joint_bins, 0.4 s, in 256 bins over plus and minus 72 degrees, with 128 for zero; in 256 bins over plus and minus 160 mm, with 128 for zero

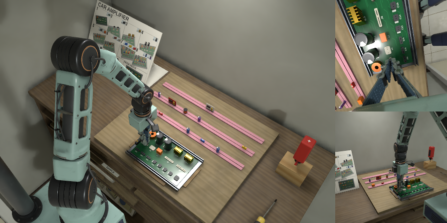R joints -34 30 -22 125 23 29 84, 408 96 61, 0 0 -100, -100 1 0, 5. Torso joints 381. Base. Camera -132 -469 1170, 49 41 -77, 63 -77 0

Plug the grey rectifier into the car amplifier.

128 128 128 128 128 128 128 36 128 128 128 128
